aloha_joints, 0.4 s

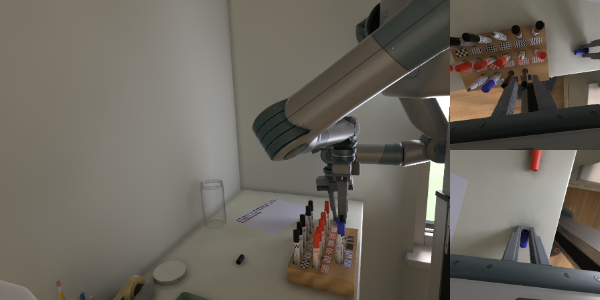R joints -31 -5 15 122 5 -97 97, 174 -292 16, -11 5 -99, -92 37 12, 18. L joints 58 -3 -118 118 50 -86 109, 223 -84 141, -1 0 -100, -37 -93 0, 35. Torso joints 921. Base. Camera 476 742 530, 12 -97 -21, -99 -11 -8
[1.005, -0.058, -2.051, 2.056, 0.877, -1.500, 1.904, 0.27, -0.541, -0.081, 0.264, 2.121, 0.087, -1.699, 1.688, 0.14, 0.921, 0.000, 0.000, 0.000]

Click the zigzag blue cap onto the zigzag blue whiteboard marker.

[1.028, -0.059, -2.026, 2.099, 0.888, -1.528, 1.925, 0.27, -0.539, -0.081, 0.271, 2.184, 0.099, -1.756, 1.688, 0.09, 0.921, 0.000, 0.000, 0.000]
